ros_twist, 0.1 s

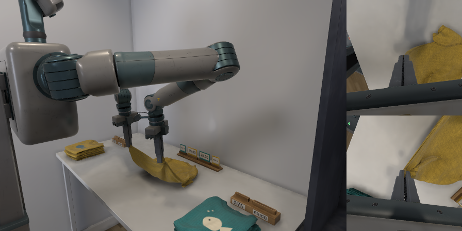R 445 -132 176, 7 0 -100, 91 41 6, 3. L 445 135 177, 6 1 -100, 100 0 6, 2. Base. Camera -114 -859 582, 64 73 -22, 75 -66 -2

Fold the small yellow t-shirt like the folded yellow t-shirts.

right_twist: {linear: {x: -0.071, y: -0.019, z: -0.064}, angular: {x: -0.02, y: -0.08, z: 0.22}}
right_gripper: {position: 0.001}
left_twist: {linear: {x: -0.077, y: -0.014, z: -0.065}, angular: {x: -0.01, y: -0.07, z: 0.00}}
left_gripper: {position: 0.003}
cmd_vel: {linear: {x: 0.000, y: 0.000}, angular: {z: 0.00}}
